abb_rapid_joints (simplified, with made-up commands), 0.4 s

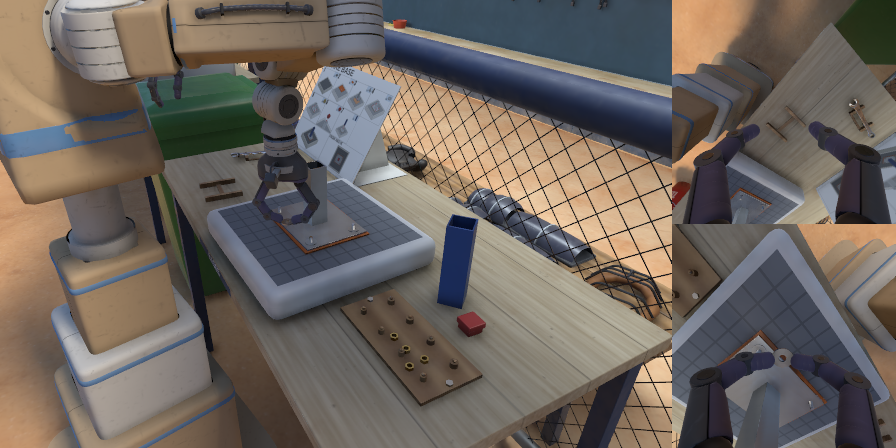R joints 94 34 -114 127 -71 -11 51, 284 -237 127, 1 -1 -100, -65 76 -1, 16, tips 0 -18 131, 0 15 131. L joints 115 53 -105 134 -83 14 23, 293 310 252, 0 0 -100, 84 55 0, 57, tips 0 37 146, 0 -36 146. Torso joints 563. Base. Camera -156 -947 599, 54 68 -50, 78 -62 -1
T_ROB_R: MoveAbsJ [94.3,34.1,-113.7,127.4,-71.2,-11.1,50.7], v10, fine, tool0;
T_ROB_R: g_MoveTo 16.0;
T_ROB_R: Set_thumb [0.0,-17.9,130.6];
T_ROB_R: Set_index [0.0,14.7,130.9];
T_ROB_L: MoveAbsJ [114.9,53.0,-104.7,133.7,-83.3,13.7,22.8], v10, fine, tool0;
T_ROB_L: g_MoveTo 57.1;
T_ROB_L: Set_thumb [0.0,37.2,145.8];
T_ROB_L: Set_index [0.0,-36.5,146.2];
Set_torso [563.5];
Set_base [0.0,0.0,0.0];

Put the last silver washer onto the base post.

T_ROB_R: MoveAbsJ [98.1,12.5,-112.0,118.2,-68.8,-3.4,61.3], v300, fine, tool0;
T_ROB_R: g_MoveTo 1.3;
T_ROB_R: Set_thumb [0.0,-14.1,128.8];
T_ROB_R: Set_index [0.0,8.8,128.3];
T_ROB_L: MoveAbsJ [114.9,53.1,-104.7,133.8,-83.3,13.7,22.8], v10, fine, tool0;
T_ROB_L: Set_thumb [0.0,37.5,145.9];
T_ROB_L: Set_index [0.0,-36.8,146.3];
